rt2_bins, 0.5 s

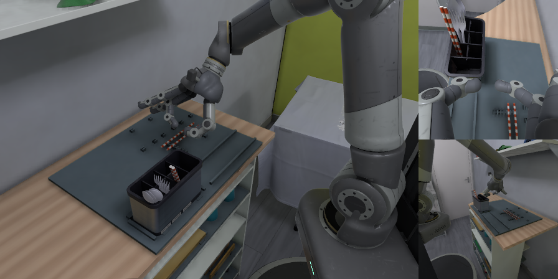R 461 -241 168, 48 47 -74, 79 -60 12, 23, tips 0 -24 158, 30 123 159, 0 22 160, -30 122 159. Base. Camera 404 475 681, -3 -80 -60, -100 2 2

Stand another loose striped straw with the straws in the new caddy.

0 138 56 84 59 169 112 217 128 128 128 128 130 126 128 128 128 128 129 127 128 128 128
